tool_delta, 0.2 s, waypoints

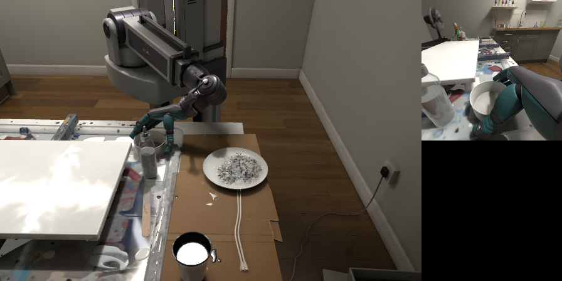R -166 524 726, -36 76 -54, -89 -11 44, 93, tips 16 -13 121, 21 106 118, 4 107 122, -12 108 118, -28 104 97. Camera 556, 1 58 82, 100 -1 0

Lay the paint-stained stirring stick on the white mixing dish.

R507501491t499500500i500500500m500500500r500499500l500500499
